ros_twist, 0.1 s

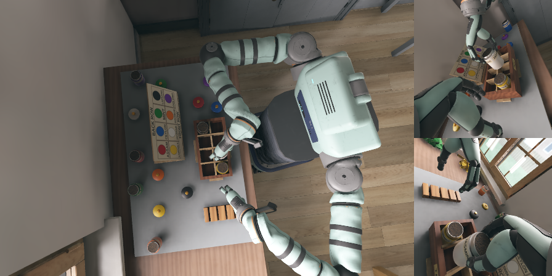R 468 34 159, 0 0 -100, 91 42 0, 43, tips 12 11 104, 17 67 106, 3 67 105. L 474 200 164, 0 0 -100, -50 86 0, 59, tips 12 -3 104, 18 -75 105, 3 -75 105. Base. Camera 541 98 1105, -4 -14 -99, -96 27 0

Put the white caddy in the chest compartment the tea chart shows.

right_twist: {linear: {x: 0.001, y: -0.002, z: -0.058}, angular: {x: 0.00, y: 0.00, z: 0.00}}
right_gripper: {position: 0.028}
right_thumb: {thumb_x: 0.000, thumb_y: 0.000, thumb_z: 0.000}
right_index: {index_x: 0.000, index_y: 0.000, index_z: 0.000}
right_middle: {middle_x: 0.000, middle_y: 0.000, middle_z: 0.000}
left_twist: {linear: {x: 0.000, y: 0.000, z: 0.000}, angular: {x: 0.00, y: 0.00, z: 0.00}}
left_gripper: {position: 0.060}
left_thumb: {thumb_x: 0.000, thumb_y: 0.000, thumb_z: 0.000}
left_index: {index_x: 0.000, index_y: 0.000, index_z: 0.000}
left_middle: {middle_x: 0.000, middle_y: 0.000, middle_z: 0.000}
cmd_vel: {linear: {x: 0.000, y: 0.000}, angular: {z: 0.00}}
